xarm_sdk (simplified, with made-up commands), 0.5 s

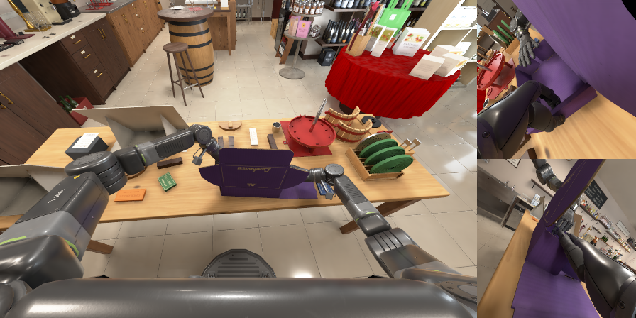R 434 -191 816, 4 58 -82, 21 79 57, 28, tips 53 105 74, 27 143 97, 4 153 102, -18 145 97, -39 126 81. L 470 64 861, 1 12 -99, 13 98 12, 13, tips 16 -31 125, 23 -61 126, 7 -59 125, -9 -40 64, -21 -40 58. Base. Head 0 52. Camera 67 0 1464, 62 0 -78, 0 -100 0
right.set_servo_cartesian([433.6, -190.6, 815.9, 145.0, -5.4, 168.8])
right.set_gripper_position(246)
right.move_thumb(52.8, 105.4, 73.8)
right.move_index(26.7, 143.1, 97.3)
right.move_middle(4.3, 153.3, 102.1)
right.move_ring(-18.0, 145.1, 97.0)
right.move_little(-39.1, 125.9, 81.5)
left.set_servo_cartesian([470.1, 63.9, 860.9, 172.9, -0.1, 172.6])
left.set_gripper_position(119)
left.move_thumb(15.9, -31.4, 125.2)
left.move_index(23.2, -60.6, 125.9)
left.move_middle(6.7, -59.2, 125.4)
left.move_ring(-9.5, -40.4, 64.3)
left.move_little(-21.1, -39.7, 58.3)
base.move(0.0, 0.0, 0.0)
head.move(0.0, 51.6)

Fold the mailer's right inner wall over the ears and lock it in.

right.set_servo_cartesian([431.0, -190.7, 806.6, 145.9, -6.2, 168.6])
right.set_gripper_position(271)
right.move_thumb(55.6, 102.3, 76.2)
right.move_index(26.7, 143.0, 97.4)
right.move_middle(4.4, 153.4, 101.9)
right.move_ring(-17.2, 144.7, 97.5)
right.move_little(-42.6, 119.0, 89.6)
left.set_servo_cartesian([470.3, 67.0, 861.1, 172.9, -0.2, 172.6])
left.set_gripper_position(4)
left.move_thumb(20.9, -70.5, 104.9)
left.move_index(20.0, -39.6, 116.5)
left.move_middle(4.4, -39.4, 114.0)
left.move_ring(-9.5, -40.4, 61.3)
left.move_little(-21.1, -39.7, 56.3)
